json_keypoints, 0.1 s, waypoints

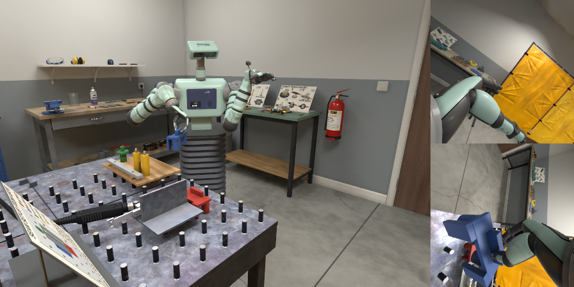R 569 -138 1036, 52 -22 -82, 23 97 -11, 8, tips 14 28 104, 17 50 104, 5 48 106. L 530 258 1267, 88 -46 -8, -47 -88 -5, 81, tips 13 10 103, 18 -89 104, 3 -89 105. Base. Camera 1761 -101 1313, -95 11 -28, 11 99 -1
{"right": {"points": [506.2, -111.6, 1134.8, 565.8, -151.3, 1037.5, 572.4, -124.1, 1034.5], "thumb": [14.2, 28.1, 103.9], "index": [17.2, 49.7, 103.9], "middle": [5.1, 48.0, 106.0]}, "left": {"points": [424.3, 313.1, 1277.2, 506.8, 213.2, 1264.9, 553.8, 302.0, 1269.8], "thumb": [12.7, 10.3, 103.3], "index": [17.8, -89.0, 104.3], "middle": [3.4, -89.5, 105.3]}, "base": [0.0, 0.0, 0.000]}

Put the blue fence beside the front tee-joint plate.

{"right": {"points": [506.4, -111.8, 1135.6, 567.0, -147.3, 1037.8, 571.5, -128.0, 1035.6], "thumb": [10.7, 49.8, 94.7], "index": [16.8, 37.9, 99.1], "middle": [3.7, 37.0, 100.1]}, "left": {"points": [425.1, 313.5, 1276.6, 507.1, 213.2, 1264.6, 554.5, 301.8, 1269.4], "thumb": [12.7, 10.2, 103.3]}, "base": [34.8, 39.6, -0.049]}
